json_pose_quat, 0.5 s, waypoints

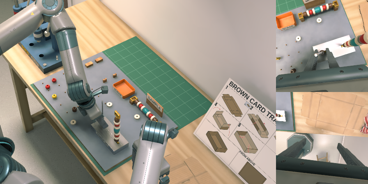R 463 -440 272, 0 0 -100, 0 -100 0, 128. L 542 -8 66, 37 -3 -93, -9 -100 0, 33. Base. Camera -8 -986 1480, 40 54 -74, 84 -54 5
{"right": {"position": [0.463, -0.440, 0.272], "rotation": [0.000, -1.000, 0.000, 0.001], "gripper": 0.128}, "left": {"position": [0.542, -0.008, 0.066], "rotation": [0.007, 0.981, -0.044, 0.189], "gripper": 0.033}, "base": [0.000, 0.000, 0.000]}

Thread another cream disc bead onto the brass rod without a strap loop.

{"left": {"position": [0.553, -0.009, 0.130], "rotation": [0.008, 0.981, -0.044, 0.190]}}
